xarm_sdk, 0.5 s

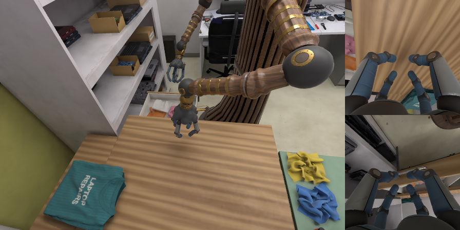R 468 -174 781, 34 51 -79, -17 86 48, 39, tips 0 -30 179, 29 0 179, 0 29 179, -30 0 179. L 445 478 927, 12 7 -99, -76 64 -5, 55, tips 0 37 179, 37 0 179, 0 -37 179, -37 0 179. Base. Camera 462 1049 1699, 4 -67 -74, -99 7 -11
right.set_servo_cartesian([468.4, -173.9, 781.3, 148.8, 22.0, 178.3])
right.set_gripper_position(172)
right.move_thumb(0.0, -29.6, 178.9)
right.move_index(29.3, 0.1, 178.8)
right.move_middle(0.3, 29.5, 178.7)
right.move_ring(-29.6, -0.1, 178.7)
left.set_servo_cartesian([445.2, 478.2, 927.3, -177.3, 7.6, -129.7])
left.set_gripper_position(239)
left.move_thumb(0.0, 37.3, 178.6)
left.move_index(36.8, 0.2, 178.8)
left.move_middle(-0.1, -37.2, 178.8)
left.move_ring(-36.9, -0.1, 179.1)
base.move(0.0, 0.0, 0.0)

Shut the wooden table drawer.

right.set_servo_cartesian([464.7, -156.4, 768.2, 146.6, 25.9, 183.7])
right.set_gripper_position(173)
right.move_thumb(0.0, -29.7, 179.2)
right.move_index(29.7, 0.1, 179.0)
right.move_middle(0.3, 29.9, 178.9)
right.move_ring(-30.0, -0.1, 178.9)
left.set_servo_cartesian([445.3, 478.3, 926.9, -177.3, 7.6, -129.7])
left.move_index(36.7, 0.1, 178.8)
left.move_middle(-0.2, -37.2, 178.8)
left.move_ring(-36.8, -0.1, 179.2)
